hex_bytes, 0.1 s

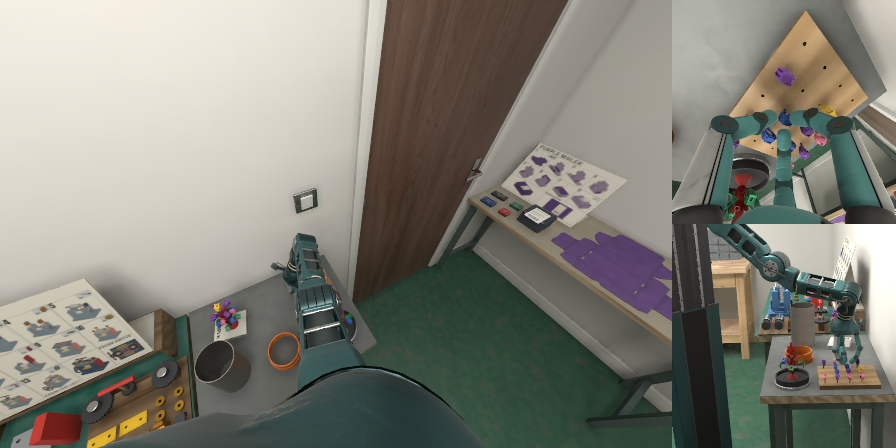R -121 821 437, 15 98 12, 76 -19 63, 18, tips 0 -18 152, 15 9 151, -14 8 151. Base. Head 20 47. Camera 880, 0 73 68, 100 0 0

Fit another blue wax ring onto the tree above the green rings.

7F97FF824800800800D7D8008008008008008007FA80C7FC800800800800800
